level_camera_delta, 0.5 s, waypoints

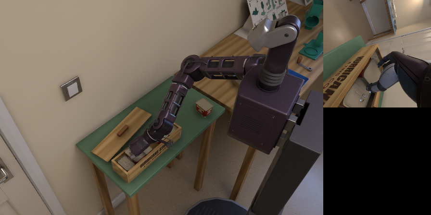R -109 1075 723, -34 89 32, -69 0 -72, 36, tips 12 5 105, 12 69 105, 5 38 53, -9 36 47, -18 35 43. Base. Camera 2039, 0 74 68, 100 0 0

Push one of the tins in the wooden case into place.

R500503499500500500485t500522498i502478496m500500500r500499500l500500500 B500500500
